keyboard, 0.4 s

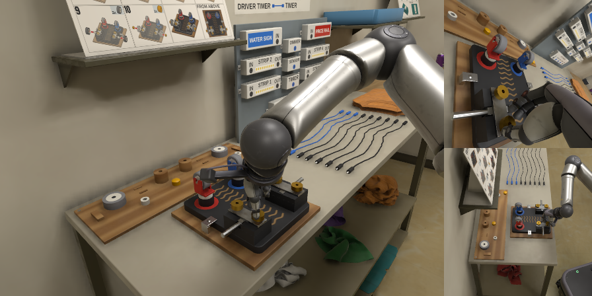R 45 336 477, -1 100 2, 8 -2 100, 18, tips 9 21 106, 20 52 105, 5 52 105, -8 34 56. Base. Camera 426, -2 40 92, 100 5 0

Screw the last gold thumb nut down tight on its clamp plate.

> d3 r1 s2 z7 thumb 6 3 -1 index 0 4 0 middle 0 5 0
